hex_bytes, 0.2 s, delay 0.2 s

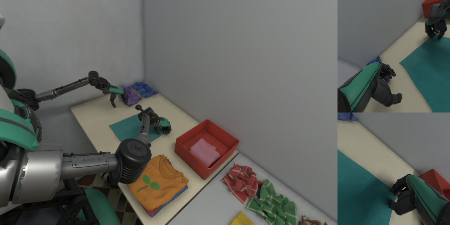R 5 690 661, 2 100 1, 75 -2 66, 20, tips 15 31 123, 21 66 125, 4 64 125, -12 61 121, -27 64 109. L -252 606 792, 2 100 1, -81 2 -58, 51, tips 14 -14 124, 21 -80 125, 4 -81 125, -13 -81 121, -28 -83 110. Base. Camera 707, 5 63 77, 100 -8 0

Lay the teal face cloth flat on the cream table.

7FB7F57C3800800800C5F8007EF7FC80181080A8008127FF80081A8087FC81D8008137F38167FA7F480E769800800800800800800800800800800800800800800800800800800
